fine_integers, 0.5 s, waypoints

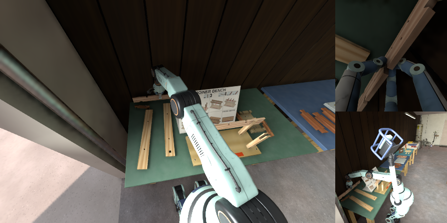R 716 147 68, 17 0 -99, 98 -2 17, 3, tips 0 -16 146, 5 3 146, -5 3 147. Base. Head -10 52. Camera 48 197 709, 61 -11 -79, -17 -99 0
71585,14678,6850,21501,21113,1842,270,0,-1614,14631,522,339,14573,-461,333,14655,0,0,0,-1730,9060

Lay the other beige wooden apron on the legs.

63152,5954,23485,21571,21243,1645,3236,0,1178,12914,-2537,-1481,11560,2785,-1602,11487,7,0,0,-1730,9058
